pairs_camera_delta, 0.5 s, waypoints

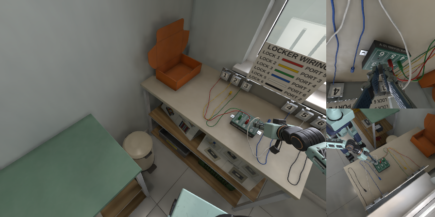R 496 87 793, 5 -6 100, -100 -6 4, 13. Base. Camera 1539, 0 -62 -78

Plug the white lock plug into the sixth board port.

position x=+0 y=+14 z=+15 rotation rx=-1.0 ry=+0.8 rz=-0.6 grip=-13 | base forward=+0 left=+0 turn_left=+0.0
